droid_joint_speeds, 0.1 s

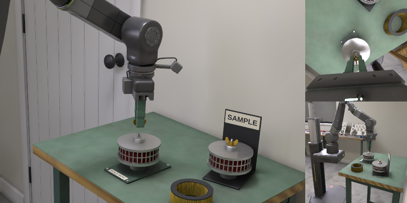R joints 13 31 88 0 61 32, 505 -174 136, 0 0 -100, -71 -70 0, 13. Torso joints 485. Base. Camera -449 -836 577, 79 52 -32, 56 -83 4

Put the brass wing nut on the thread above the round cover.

[0.01, 0.01, 0.01, 0.00, -0.02, -0.01, 1.00, 0.000, 0.000, 0.000, 0.00]
